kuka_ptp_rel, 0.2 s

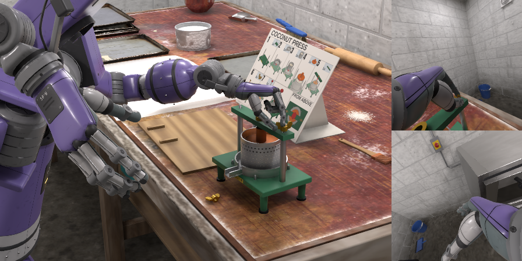R joints 90 131 -28 122 105 -76 114, 302 -458 1324, 72 32 -61, 12 -93 -34, 96, tips 15 -12 123, 21 106 124, 4 106 125, -13 107 122. L joints 33 58 -5 108 65 -37 21, 561 295 1033, 42 -43 -80, -89 -1 -46, 0, tips 17 -36 124, 16 -57 125, 6 -45 63, -10 -43 56. Torso joints 462. Base. Camera 411 -1225 1678, -4 92 -40, 100 3 -3

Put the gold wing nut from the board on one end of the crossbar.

R: PTP_REL {A1 0.07, A2 0.05, A3 -0.01, A4 0.05, A5 0.04, A6 -0.02, A7 -0.01}
L: PTP_REL {A1 0.17, A2 0.17, A3 0.18, A4 0.21, A5 0.07, A6 -0.34, A7 0.25}
L: GRIP(0.0)
